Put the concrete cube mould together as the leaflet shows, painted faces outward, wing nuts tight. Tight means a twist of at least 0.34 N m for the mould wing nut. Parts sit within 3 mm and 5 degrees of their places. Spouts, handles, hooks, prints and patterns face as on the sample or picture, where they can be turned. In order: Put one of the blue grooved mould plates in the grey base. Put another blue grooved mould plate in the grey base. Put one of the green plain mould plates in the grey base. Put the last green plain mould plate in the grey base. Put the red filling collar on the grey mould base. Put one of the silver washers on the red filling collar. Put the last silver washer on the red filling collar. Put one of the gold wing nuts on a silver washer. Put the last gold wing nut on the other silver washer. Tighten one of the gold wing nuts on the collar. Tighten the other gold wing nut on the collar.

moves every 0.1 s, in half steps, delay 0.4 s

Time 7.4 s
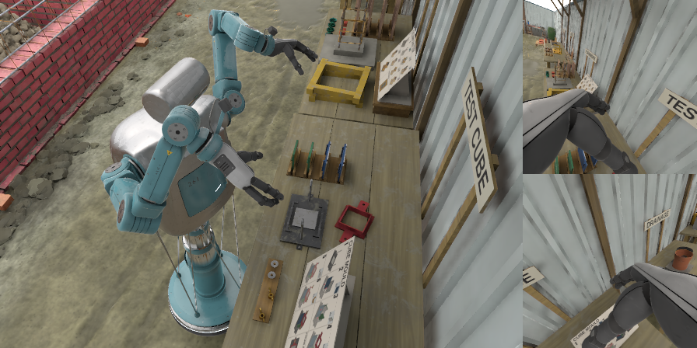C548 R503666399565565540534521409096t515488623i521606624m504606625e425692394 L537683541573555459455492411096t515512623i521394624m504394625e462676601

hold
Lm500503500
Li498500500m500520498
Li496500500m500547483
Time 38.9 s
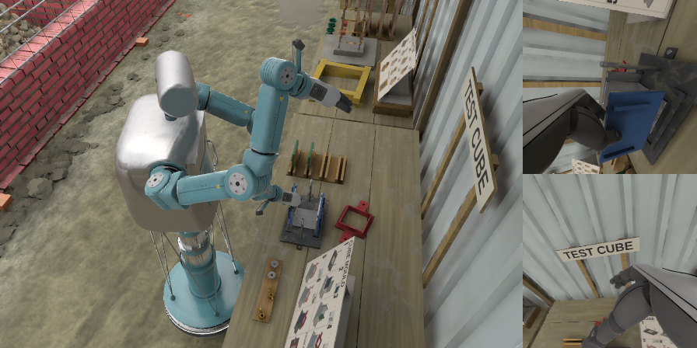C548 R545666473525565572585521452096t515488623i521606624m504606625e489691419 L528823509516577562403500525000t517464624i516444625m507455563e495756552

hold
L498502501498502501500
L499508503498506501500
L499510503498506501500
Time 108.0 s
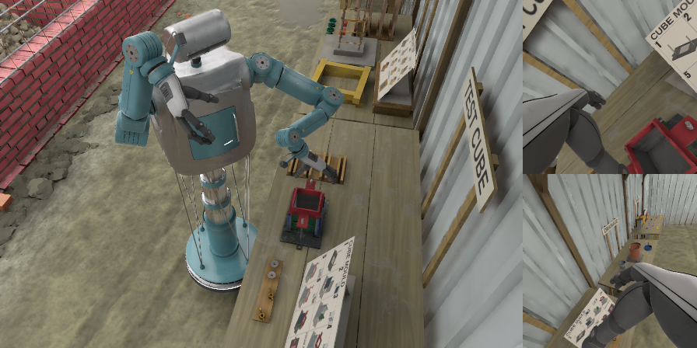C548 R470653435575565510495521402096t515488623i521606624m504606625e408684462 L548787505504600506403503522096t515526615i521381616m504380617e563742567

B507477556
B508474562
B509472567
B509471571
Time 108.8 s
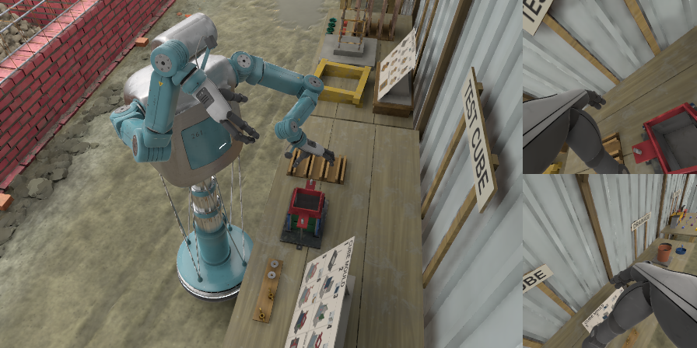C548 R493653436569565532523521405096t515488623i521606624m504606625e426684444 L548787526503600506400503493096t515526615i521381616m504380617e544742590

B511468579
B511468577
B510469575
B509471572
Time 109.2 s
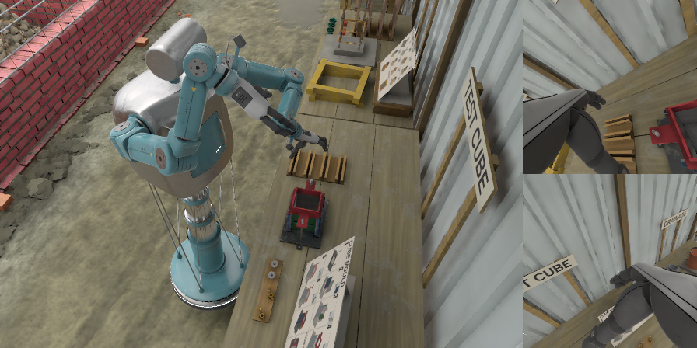C548 R512653442559565547545521414096t515488623i521606624m504606625e445684434 L543787542501600507405503470096t515526615i521381616m504380617e525742604

B509473568
B508474563
B507477557
B506479550
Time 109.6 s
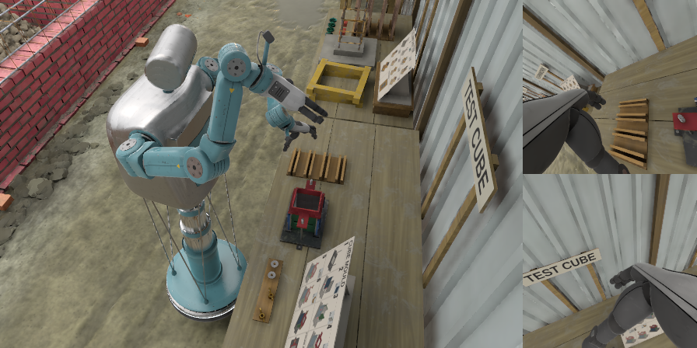C548 R529653452546565560565522427096t515488623i521606624m504606625e466684428 L535787557499600507415503448096t515526615i521381616m504380617e502742612

B505482543
B504485536
B503489528
B502492520
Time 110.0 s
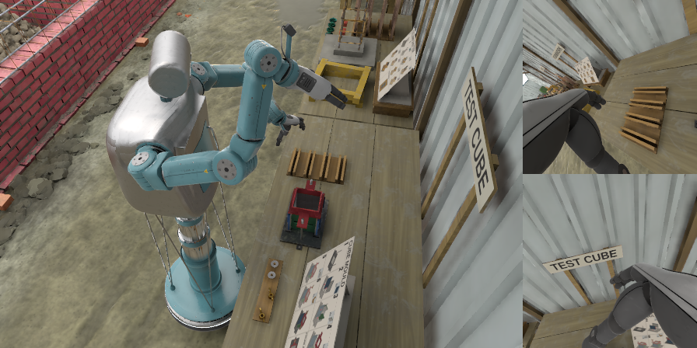C548 R541653464533565568578522441096t515488623i521606624m504606625e483684428 L526787568498600507427503432096t515526615i521381616m504380617e482742615

B501496511
hold
hold
hold
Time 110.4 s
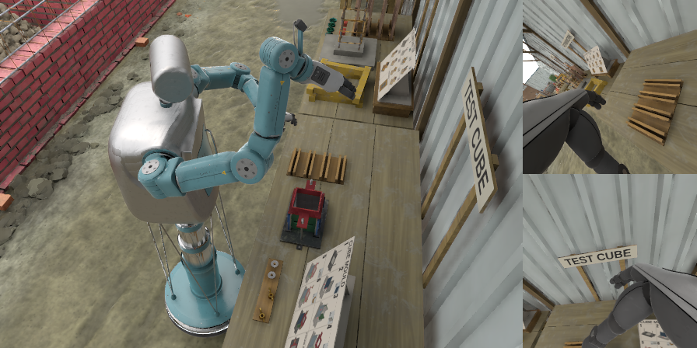C548 R546653472525565572584521451096t515488623i521606624m504606625e493684429 L519787573497600506436503424096t515526615i521381616m504380617e471742615

hold
hold
Ri499500500m500496500
Ri497500500m500476497
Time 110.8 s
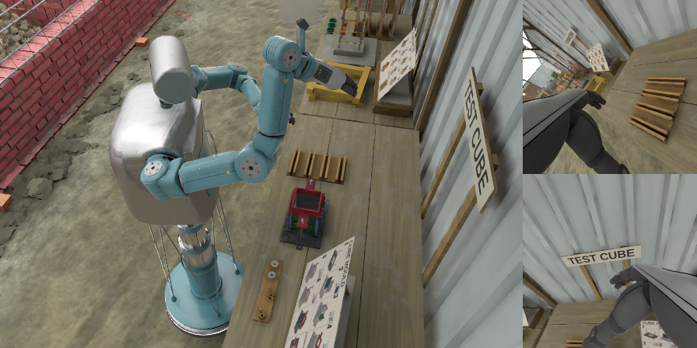C548 R547653473524565572585521453096t515488623i521606624m504606625e495684429 L518787574497600506437503422096t515526615i521381616m504380617e469742615

Ri496500500m501449480
Ri495500500m502445456
Rm502466457
Rm501488473
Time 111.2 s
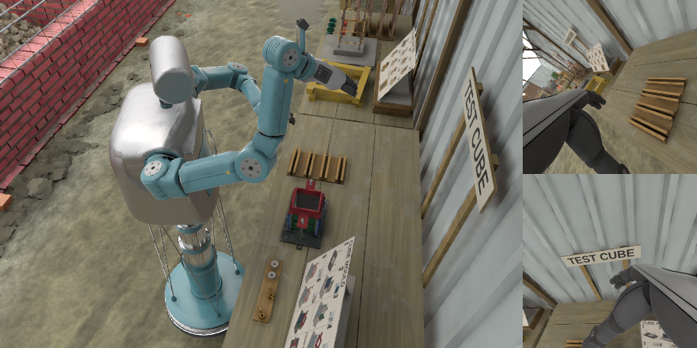C548 R547653473524565572585521453096t515488623i521606624m504606625e495684429 L518787574497600506437503422096t515526615i521381616m504380617e469742615

hold
Rm500499494
hold
hold
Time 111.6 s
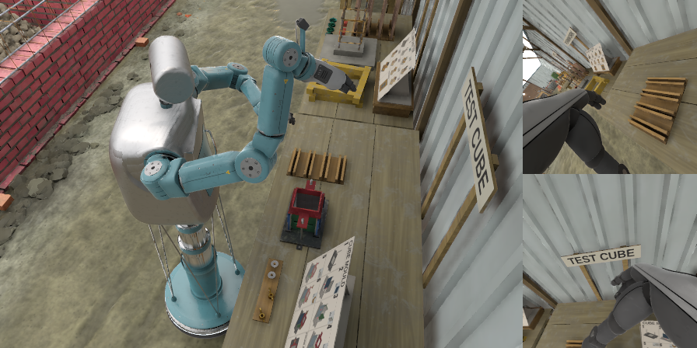C548 R547653473524565572585521453073t515488623i516605624m506546586e495684429 L518787574497600506437503422096t515526615i521381616m504380617e469742615

hold
hold
hold
hold
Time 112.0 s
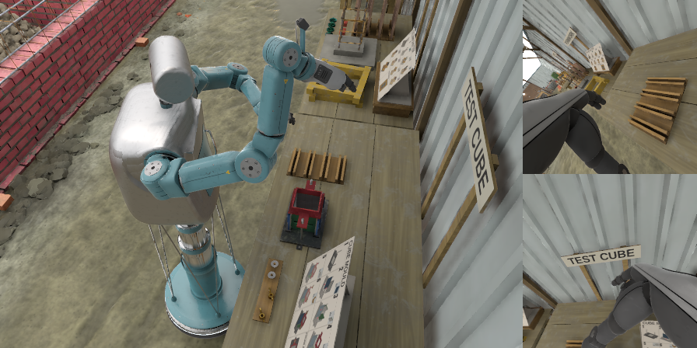C548 R547653473524565572585521453072t515488623i515605624m506544575e495684429 L518787574497600506437503422096t515526615i521381616m504380617e469742615

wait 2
Le506484504
Le513468506
Le515458508
Le515458506
Le514458504
L499500504497500499500e506462506
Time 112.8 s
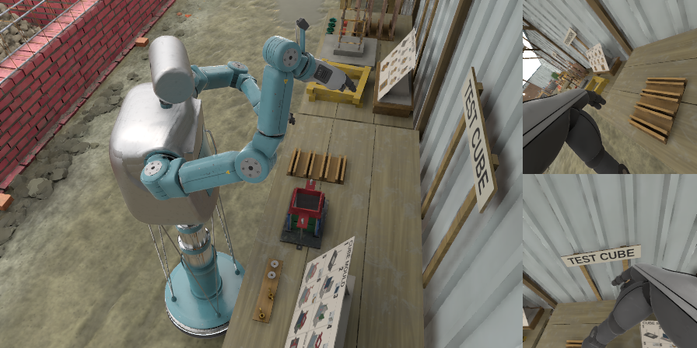C548 R547653473524565572585521453072t515488623i515605624m506544574e495684429 L518787574497600506437503422096t515526615i521381616m504380617e469741615

L500498519494500496500e486472520
L501496534490498489500e462480536
L501496548483498480500
L500496557478498473500
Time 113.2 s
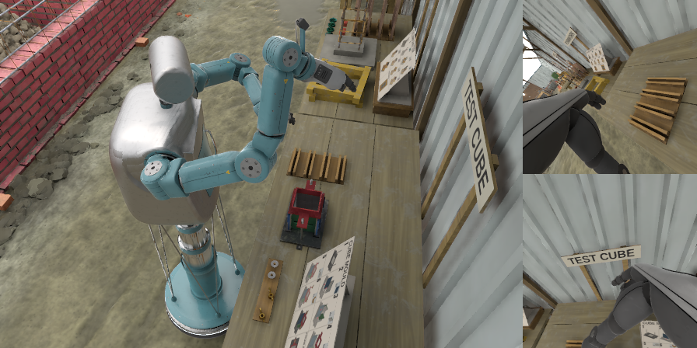C548 R547653473524565572585521453072t515488623i515605624m506544574e495684429 L518787574497600506437503422096t515526615i521381616m504380617e473732617

L501494565471496465500
L500494570465494459500
L499494572463496453500
L499496572465496453500
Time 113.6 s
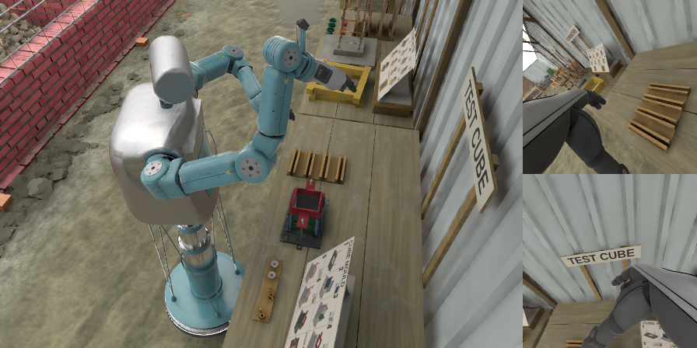C548 R547653473524565572585521453072t515488623i515605624m506544574e495684429 L519786581508600497438502421096t515526615i521381616m504380617e465727624

L500500570466496456500
L503504565470498462500
L502508556477498468500
L500514544482498477500
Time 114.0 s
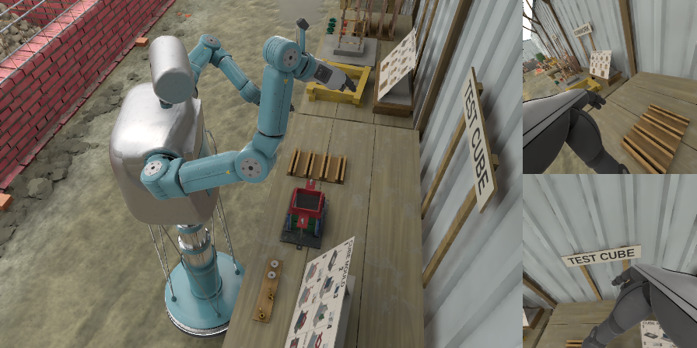C548 R547653473524565572585521453072t515488623i515605624m506544574e495684429 L520784596538589475441502419096t515526615i521381616m504380617e441721635

Re500502500 L499516530487500485500e489506499
L501516515493500492500e496512499
Le500508500
L500504500499500498500
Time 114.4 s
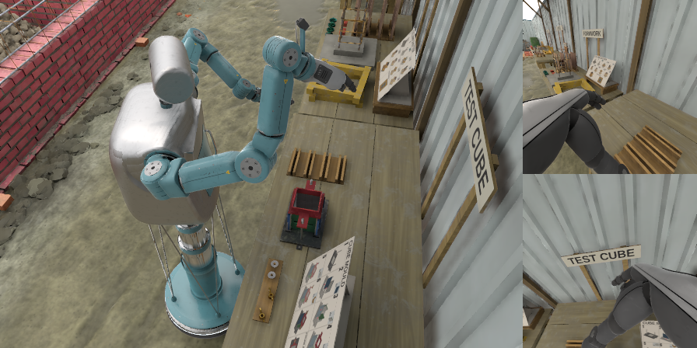C548 R547653473524565572585521453072t515488623i515605624m506544574e495684429 L521785608559570460443501418096t515526615i521381616m504380617e426714637

hold
hold
hold
hold
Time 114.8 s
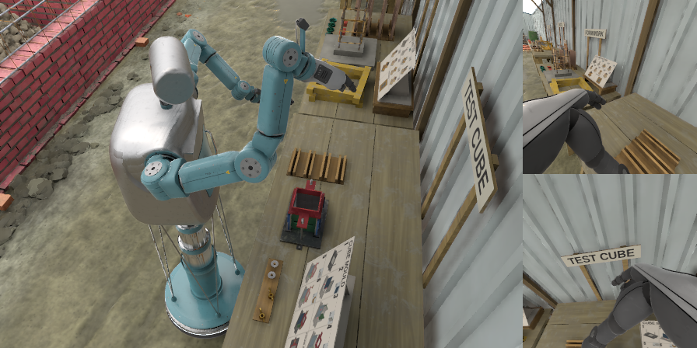C548 R547653473524565572585521453072t515488623i515605624m506544574e495684429 L522787611563565457443500418096t515526615i521381616m504380617e425716637

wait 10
R495518497t500501500i500495501e503514484
R492540494498500501500t500506502i500488502e506530468
R488562489494498502500t500512501i500484498e509546457
R484578489493496504500t500514500i500486494e506552447
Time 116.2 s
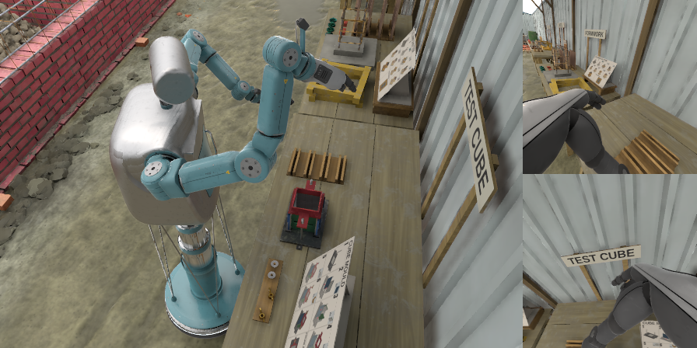C548 R547653473524565572585521453072t515488623i515605624m506544574e495684430 L522787611563564457443500418096t515526615i521381616m504380617e425716637

R479590488493496504500t500511498i500488487e497556434
R477598489491496505500t500509493i501489485e485550423
R477600487489496506500t500511486i501491489e476538422
R477600487489496506500t500511485i500497495e468528422
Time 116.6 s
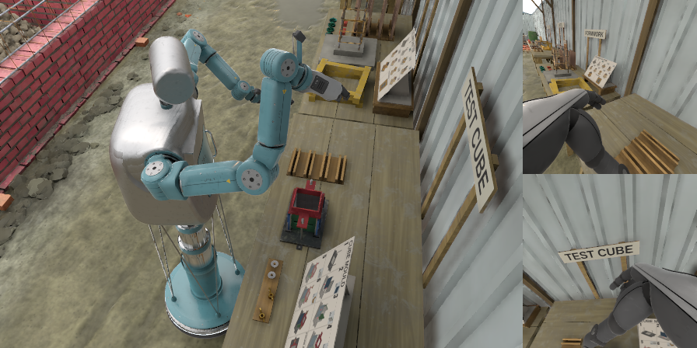C548 R545663472523567571586521453055t515496625i515590624m506544574e496690424 L522787611563564457443500418096t515526615i521381616m504380617e425716637

R477600487489496506500t500509490i499502500e462520426
R478602486487494506500t500505498i501495498m500500499e464524438
R479600488487494506500t500500498i500498499m500499500e474532454
R479602488485494507500t500499499
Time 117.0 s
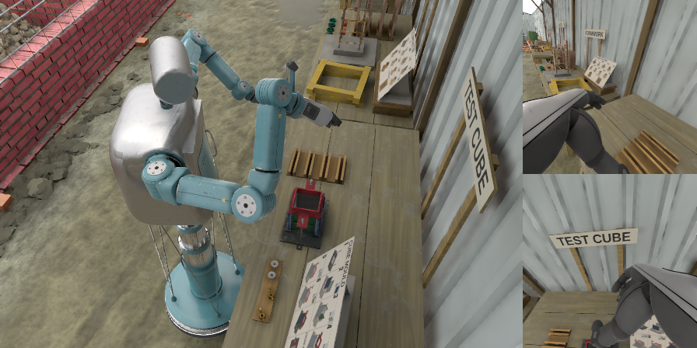C548 R540684469519572566586520453033t516512615i516576608m506544574e493700408 L522787611563564457443500418096t515526615i521381616m504380617e425716637

R479598488485494505500t500505497i500496499m500500499
R477598489485494505500t500500499i500501501m500500501
R477600489485494505500t500502499i500499500m500500501
R479600488484494503500t500499500i499503501m500500501
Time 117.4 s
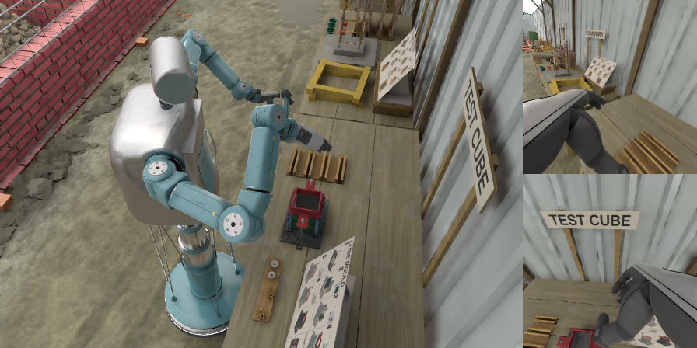C548 R535706466514579560587519454026t516517608i517574607m506543574e486706395 L522787611563564457443500418096t515526615i521381616m504380617e425716637

R479600488484494503500i500502500
R477600489482492504500
R477600489482492504500
R477600489484494503500e478530486
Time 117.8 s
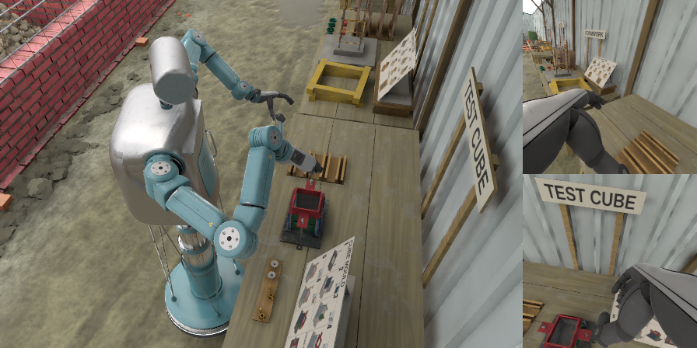C548 R530727464509585551588517456024t516519606i517573607m506543574e482716390 L522787611563564457443500418096t515526615i521381616m504380617e425716637

R477602489484494503500
R477600489484492501500
R477600489484492501500
R477600489484492501500
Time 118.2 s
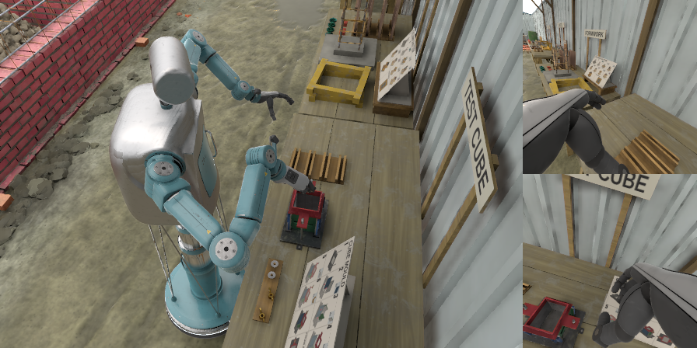C548 R525749461504591541590514459026t516519607i516575607m506543574e477724386 L522787611563564457443500418096t515526615i521381616m504380617e425716637

R477602489484492501500
R478602491483492499500
R478602491483494499500
R477600489485494499500
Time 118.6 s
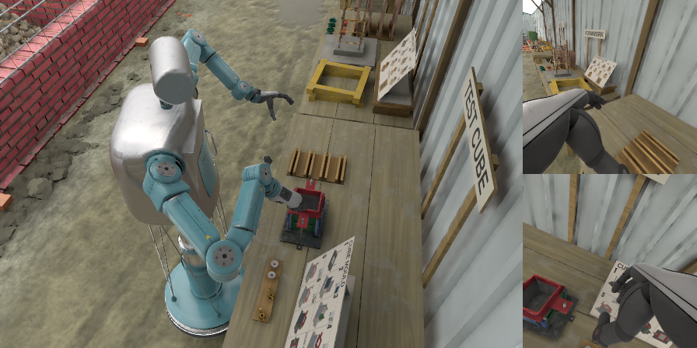C548 R520771458501595530592511462026t516519607i516575607m506543574e473732384 L522787611563564457443500418096t515526615i521381616m504380617e425716637

R477600489487494500500
R477602489487494500500
R477602489487494498500e485536511
R478602491487492498500e487534513
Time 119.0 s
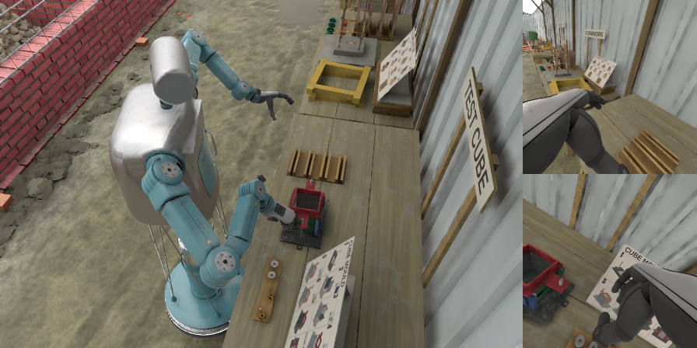C548 R515793455500598518594506466026t516519607i516575607m506543574e469741385 L522787611563564457443500418096t515526615i521381616m504380617e425716637

R480600490489494499500e486536515
R480598490491496499500e485536518
R482588489493496498500e487532517
R485574492494496500500
